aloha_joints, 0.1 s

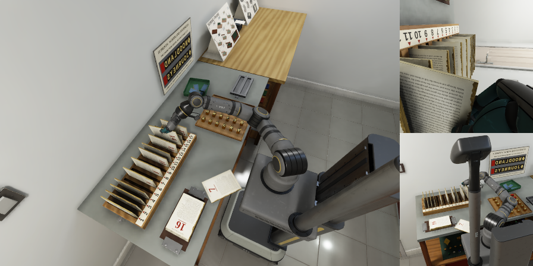R joints 56 99 112 87 107 -57 98, 622 29 165, 69 11 -71, -4 99 12, 0, tips 12 32 105, 17 44 105, 3 46 105. Torso joints 575. Base. Camera 211 447 887, 27 -52 -81, -91 -42 -4
[0.985, 1.721, 1.952, 1.510, 1.859, -0.993, 1.703, 0.01, 0.012, 0.032, 0.105, 0.017, 0.044, 0.105, 0.003, 0.046, 0.105, 0.575, 0.000, 0.000, 0.000]

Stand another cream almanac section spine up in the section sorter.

[0.996, 1.751, 1.936, 1.528, 1.840, -0.951, 1.696, 0.00, 0.014, 0.047, 0.100, 0.016, 0.033, 0.101, 0.003, 0.042, 0.103, 0.575, 0.000, 0.000, 0.000]
